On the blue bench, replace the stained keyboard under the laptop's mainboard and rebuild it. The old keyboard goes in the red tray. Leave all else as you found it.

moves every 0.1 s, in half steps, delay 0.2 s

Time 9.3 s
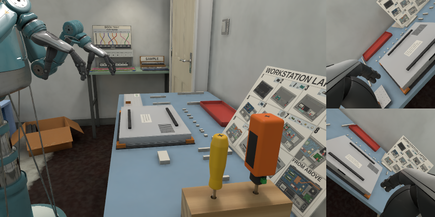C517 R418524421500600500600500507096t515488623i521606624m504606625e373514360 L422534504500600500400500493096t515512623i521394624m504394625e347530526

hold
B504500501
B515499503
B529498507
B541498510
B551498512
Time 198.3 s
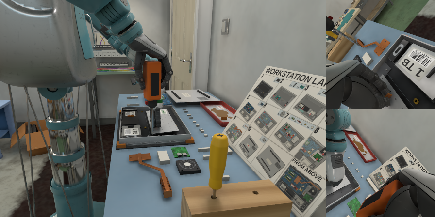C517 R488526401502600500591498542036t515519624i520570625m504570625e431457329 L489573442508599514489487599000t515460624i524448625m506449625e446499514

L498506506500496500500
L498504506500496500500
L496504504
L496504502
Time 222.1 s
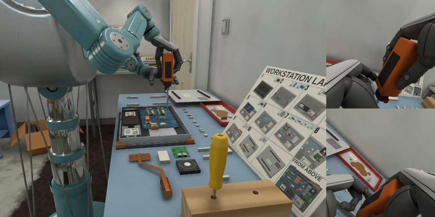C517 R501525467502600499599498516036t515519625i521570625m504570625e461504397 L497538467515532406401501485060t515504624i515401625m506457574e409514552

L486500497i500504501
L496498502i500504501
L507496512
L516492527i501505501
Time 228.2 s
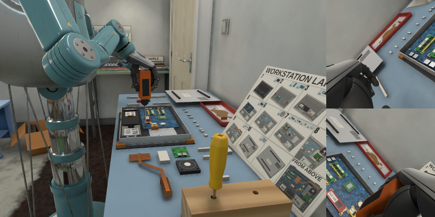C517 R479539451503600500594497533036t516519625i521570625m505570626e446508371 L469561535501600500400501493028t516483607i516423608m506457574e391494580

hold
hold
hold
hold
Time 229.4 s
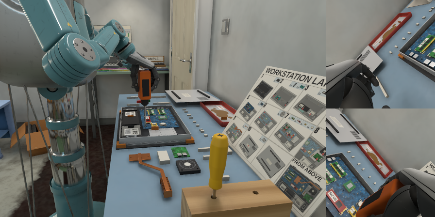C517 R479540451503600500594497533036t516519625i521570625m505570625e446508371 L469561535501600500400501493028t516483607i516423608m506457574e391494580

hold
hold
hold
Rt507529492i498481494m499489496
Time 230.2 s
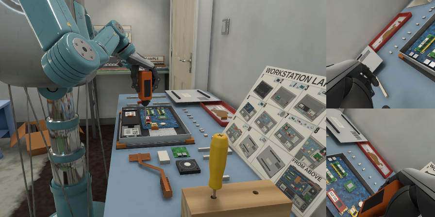C517 R479540451504600500594497534036t509520624i521569625m505573626e445508371 L469561535501600500400501493028t516483607i516423608m506457574e391494580

hold
Rt518529492m499486496
hold
Rt519530492
hold
Rt520530491
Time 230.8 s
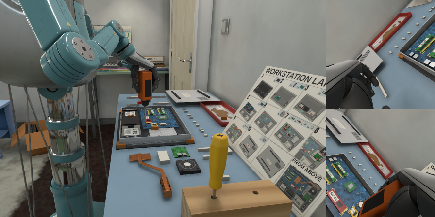C517 R479540451504600500594496535036t508520624i521569625m506573626e445507370 L469561535501600500400501493028t516483607i516423608m506457574e391494580

hold
R500504498498496502500t521530491
R500496498498484502500
R500492498498476502500
R500490498500470500500
R500490500502468500500
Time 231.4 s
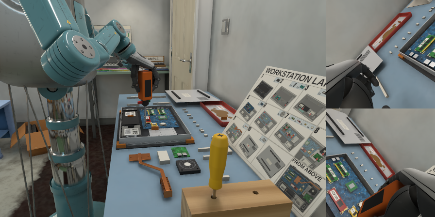C517 R479540450504600499592497539036t510520624i521569625m505573626e446506368 L469561535501600500400501493028t516483607i516423608m506457574e391494580

R498490500502468500500e516468473
R500490500502470500500m499490496e516468475
R500490500500470500500t507531491m499492497e513470479
R500490500500472500500e513474483
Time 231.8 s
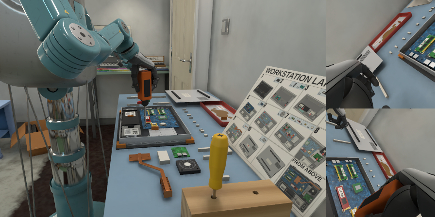C517 R479540450503600500578498562036t520519625i520570625m505569625e449500362 L469561535501600500400501493028t516483607i516423608m506457574e391494580

R500490500500476500500t501530491
R500492500502484500500
R498500498500490502500t495529492m501495498
hold
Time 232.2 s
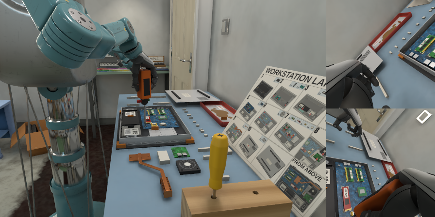C517 R479538450504600501563497577034t527520624i519571625m503567625e451495358 L469561535501600500400501493028t516483607i516423608m506457574e391494580

R500500500500500500500t493529492i501479494
hold
hold
R497480508
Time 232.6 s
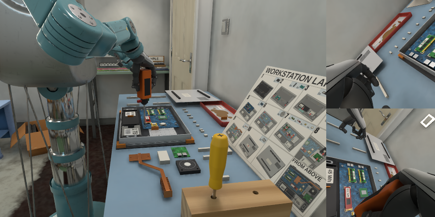C517 R479538450503600501560498580035t524520625i519571625m504568625e452494358 L469561535501600500400501493028t516483607i516423608m506457574e391494580

R496464524500502500500t498529492m500491497
R490470555500508500500
R486488585500512500500t498529491
R483498601500514500500
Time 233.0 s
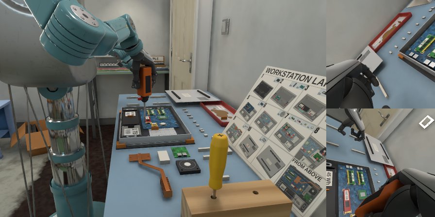C517 R478536451503600501560497580035t520520625i520571625m504570625e453494360 L469561535501600500400501493028t516483607i516423608m506457574e391494580

R481498605500514500500
R481498603500514500500e512530621
R481498603500514500500e506520619
R483498603500514498500t499530491i500480494m501491497e498514618
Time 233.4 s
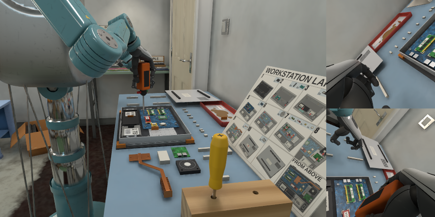C517 R475534471503600501568498573036t518519625i520570625m504570625e457504382 L469561535500600501400501493028t516483607i516423608m506457574e391494580

R483498601500514498500e491508612
R485506579500512500500e488504585
R490512553
R494512528502504500500
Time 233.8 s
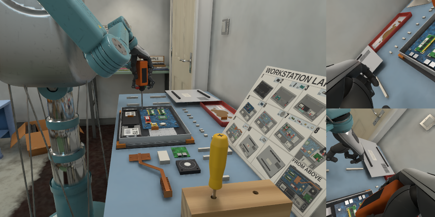C517 R472534493503600500575498566036t516519625i521570625m504570625e457508406 L469561535500600501400501493028t516483607i516423608m506457574e391494580

R497504514
hold
hold
hold
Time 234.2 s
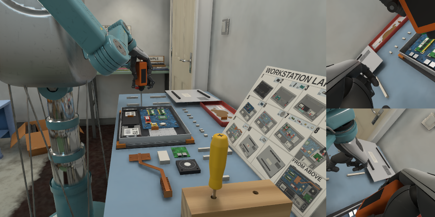C517 R470536501503600500578498563036t515520625i521570625m504571625e455508414 L469561535501600500400501493028t516483607i516423608m506457574e391494580

R500502498498500498500
R498506498498498496500
R498506500
R500506500500500498500
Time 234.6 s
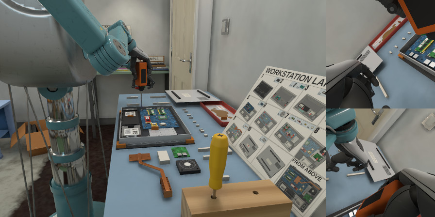C517 R470537501504600500578497563036t515520625i521570625m504571625e455508414 L469561535501600500400501493028t516483607i516423608m506457574e391494580

R500508500
R500510500
R500514500
R500518498
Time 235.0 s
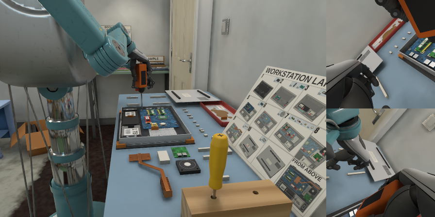C517 R470539501505600500577496563036t515520625i521570625m504571625e455509414 L469561535501600500400501493028t516483607i516423608m506457574e391494580

R500518498
R500518496
hold
hold
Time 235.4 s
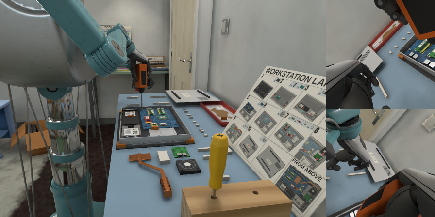C517 R470539501505600500577495563036t514520624i521570625m504571625e454509414 L469561535501600500400501493028t516483607i516423608m506457574e391494580

hold
hold
Rt504529492
hold
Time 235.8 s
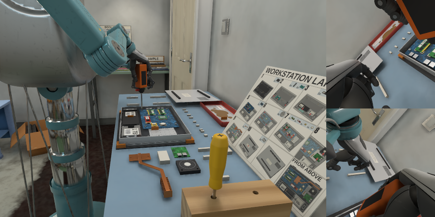C517 R470539501505600500577495563036t514520624i521570625m505571625e454509414 L469561535501600500400501493028t516483607i516423608m506457574e391494580

hold
hold
hold
hold
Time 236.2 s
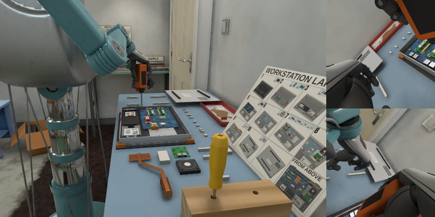C517 R470539501505600500577496563036t514520624i521570625m505571625e454509414 L469561535501600500400501493028t516483607i516423608m506457574e391494580

Rt505529492
hold
hold
hold
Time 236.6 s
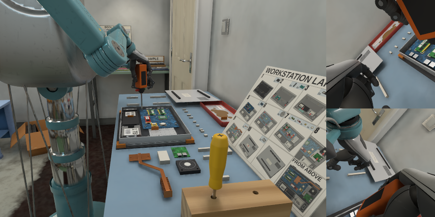C517 R470539501505600500577496563036t515520624i521570625m505571625e454509414 L469561535501600500400501493028t516483607i516423608m506457574e391494580

hold
hold
hold
hold
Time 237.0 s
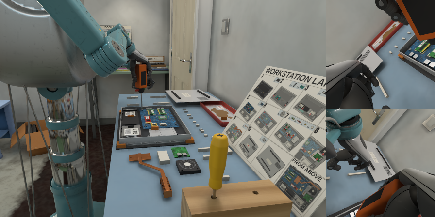C517 R470540501505600500577496563036t516520624i521570625m505571625e454509414 L469561535501600500400501493028t516483607i516423608m506457574e391494580

hold
hold
hold
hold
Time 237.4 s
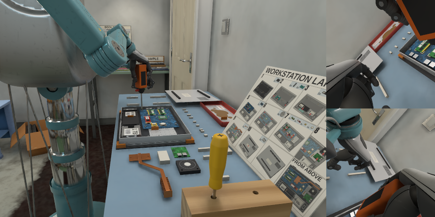C517 R470540501505600500577496563036t516520624i521570625m505571625e454509414 L469561535501600500400501493028t516483607i516423608m506457574e391494580

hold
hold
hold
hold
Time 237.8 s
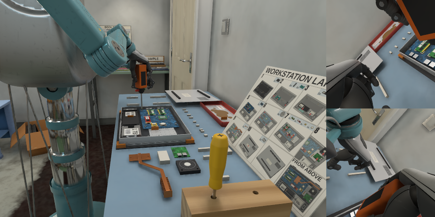C517 R470540501505600500577496563036t516520624i521570625m505571625e454509414 L469561535501600500400501493028t516483607i516423608m506457574e391494580

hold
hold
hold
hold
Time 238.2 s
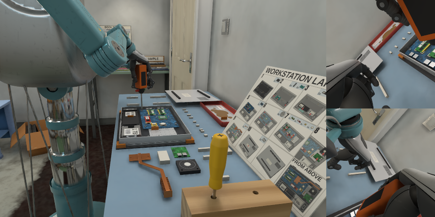C517 R470540501505600500577496564036t515520624i521570625m505571625e454509414 L469561535501600500400501493028t516483607i516423608m506457574e391494580

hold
Rt508529492
hold
Rt513529492m499487496
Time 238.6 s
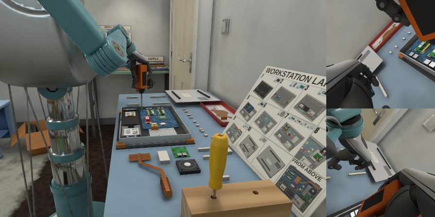C517 R470540501505600500577496564036t510520624i522570625m505573626e454509414 L469561535501600500400501493028t516483607i516423608m506457574e391494580

hold
Rt517530492i498482494m499486496
Rt520530492
hold
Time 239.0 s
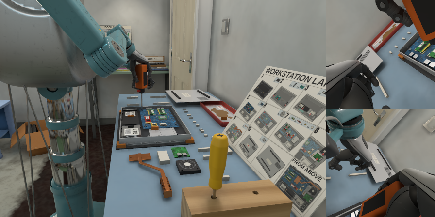C517 R470540501506600501576495565036t506520623i522568625m506573626e454509413 L469561535501600500400501493028t516483607i516423608m506457574e391494580

Rt522531492
hold
Rt523531491
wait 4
R502504496498496502500
R502496496498484502500
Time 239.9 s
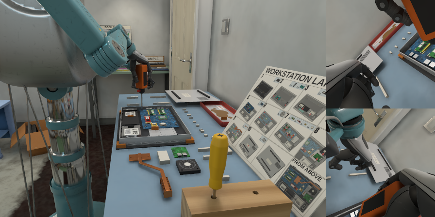C517 R470540501506600501575495566036t507520624i522568625m506573626e454509413 L469561535501600500400501493028t516483607i516423608m506457574e391494580

R500492496498476502500
R500490496500472502500
R500490498500470502500
R498490500502470500500
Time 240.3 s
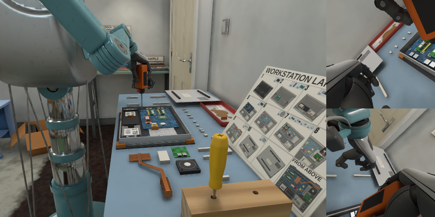C517 R470540501505600500564497576036t513519624i521569625m505572626e457507411 L469561535500600500400501493028t516483607i516423608m506457574e391494580

R498490500502472500500e523480483
R498490500502472502500t510531490m499490496
R500492500500470500500
R500492500500470500500t504531491m499492497
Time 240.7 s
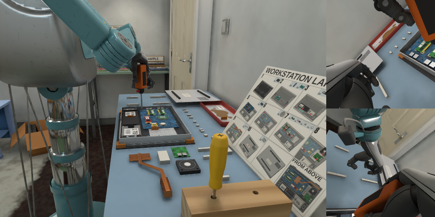C517 R470540500505600501547497588036t521519625i521570625m505569625e461504406 L469561535501600500400501493028t516483607i516423608m506457574e391494580

R500490500500474500500
R500490500500480502500t498530492i500480494m501495498
R500500498500488502500t496529492
R500502498t494529492
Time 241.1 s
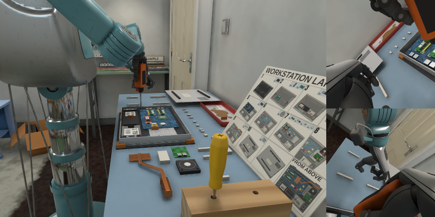C517 R470538500505600502527496596034t528520624i520570625m503567624e466500404 L469561535501600500400501493028t516483607i516423608m506457574e391494580

R500500498500498500500
Rt494529492m500494498
hold
Rt495529492
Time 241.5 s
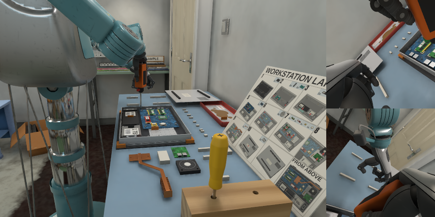C517 R470538500504600503521496598035t524520625i520571625m504568625e467499403 L469561535501600500400501493028t516483607i516423608m506457574e391494580

hold
R502490500500502500500
R506474500500504500500t497529491m501492497
R516468503500510500500
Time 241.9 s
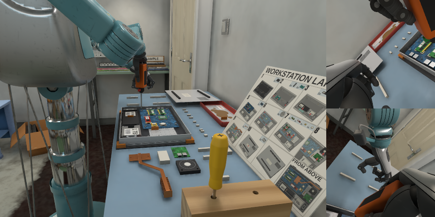C517 R470539500504600503521497598035t520520625i520570625m503570625e467499403 L469561535501600500400501493028t516483607i516423608m506457574e391494580

R534480506500522500500
R546492509500532500500
R549498511500536500500
R551498511500536500500
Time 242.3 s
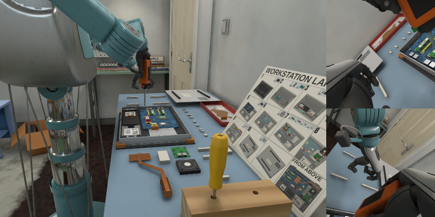C517 R476534501505600502532497595036t517519625i520570625m504571625e468498404 L469561535501600500400501493028t516483607i516423608m506457574e391494580

R551498509500534500500
R551496509500534498500
R551496509500534498500
R551498509500534498500e502492530
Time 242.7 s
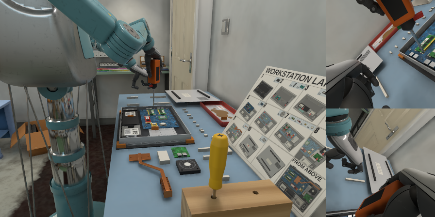C517 R486534503504600501555497583036t516519625i520570625m504571625e467499409 L469561535501600500400501493028t516483607i516423608m506457574e391494580

R549498509500534498500e502490530
R542502509500530500500t500529491i500480494m501490497
R530510506500522500500
R518512503500512498500
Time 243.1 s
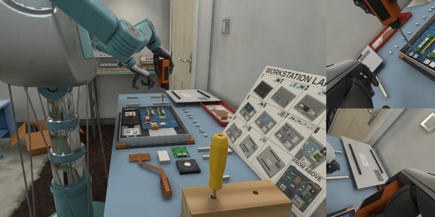C517 R497534505505600500574497567036t516519625i520570625m504571625e467497416 L469561535501600500400501493028t516483607i516423608m506457574e391494580

R510506503500506498500
R506502500
R502500500
hold
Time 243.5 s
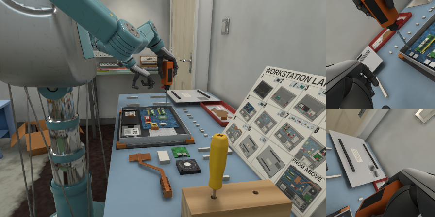C517 R500536506505600499580497561036t515519624i520570625m505571625e466497419 L469561535501600500400501493028t516483607i516423608m506457574e391494580

hold
R500498500500500498500
R500498500498500494500
R498498500
hold
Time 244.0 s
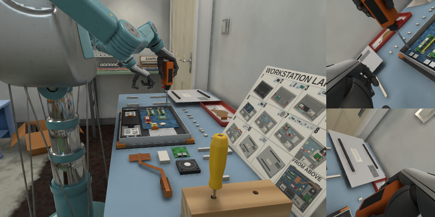C517 R501536506506600499580496561036t515519624i521570625m505571625e466497419 L469561535501600500400501493028t516483607i516423608m506457574e391494580

hold
hold
R498502500
R498504500
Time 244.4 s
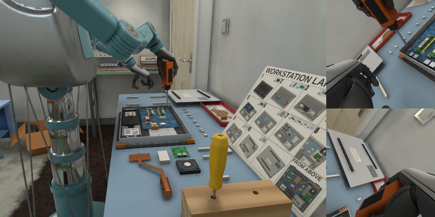C517 R501536506508600498579495561036t515519624i521570625m505571625e465497419 L469561535501600500400501493028t516483607i516423608m506457574e391494580

R498506500
R500506500
R500508500
R500510500
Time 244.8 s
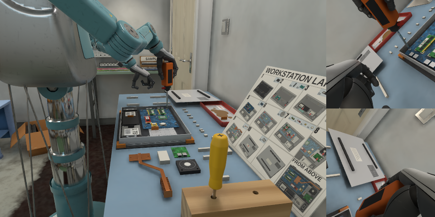C517 R500538506508600498579495561036t515519624i521570625m505571625e465498419 L469561535501600500400501493028t516483607i516423608m506457574e391494580

R500514500
R498518498
hold
R500518496t504529492m500489496
